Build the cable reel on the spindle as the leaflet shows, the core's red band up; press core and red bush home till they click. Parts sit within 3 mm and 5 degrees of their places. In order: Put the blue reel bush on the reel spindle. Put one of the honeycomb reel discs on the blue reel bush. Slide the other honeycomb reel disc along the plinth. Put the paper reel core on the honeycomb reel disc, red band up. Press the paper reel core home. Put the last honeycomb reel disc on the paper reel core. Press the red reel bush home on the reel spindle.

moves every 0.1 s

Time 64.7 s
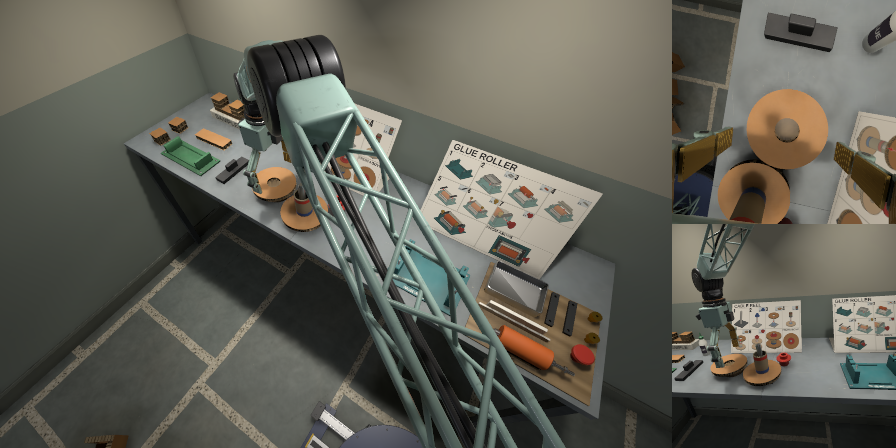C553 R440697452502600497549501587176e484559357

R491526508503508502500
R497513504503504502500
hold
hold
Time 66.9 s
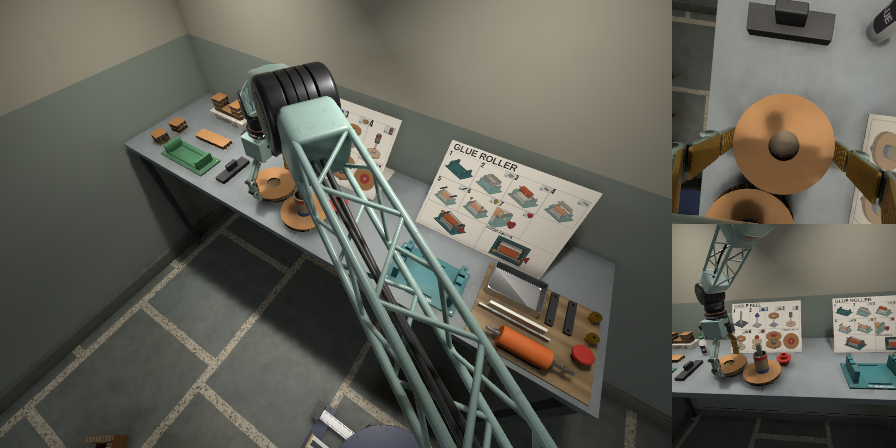C553 R438708454500600500554500584166e483569359

hold
hold
R500491500
R500481500
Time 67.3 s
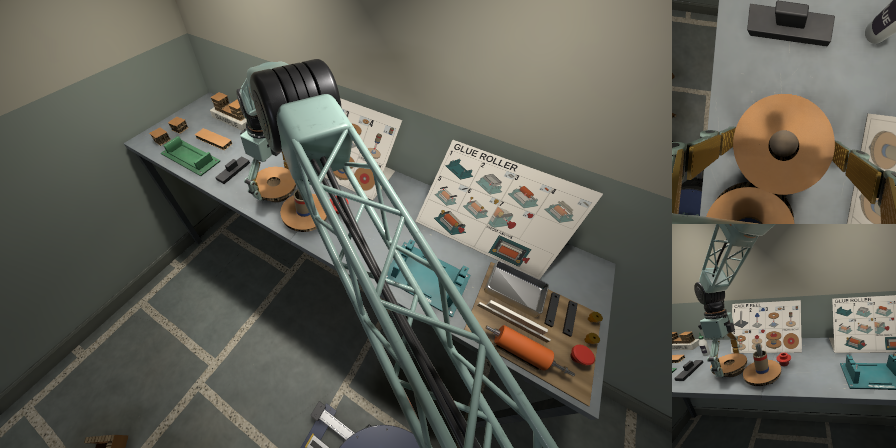C553 R438706453500600500554500584166e483568359

R501467499
R502460498
R505453494
R509449490
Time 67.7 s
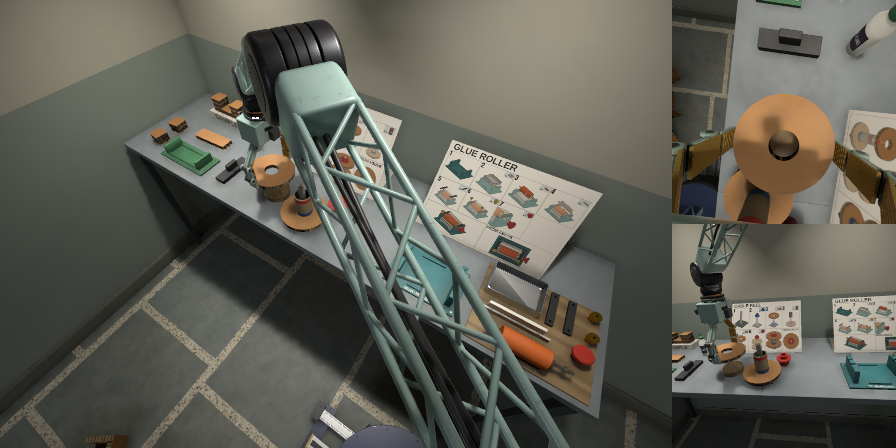C553 R440688452499600501554500584166e485553356

R515451484
R520455479
R526463473
R530470469
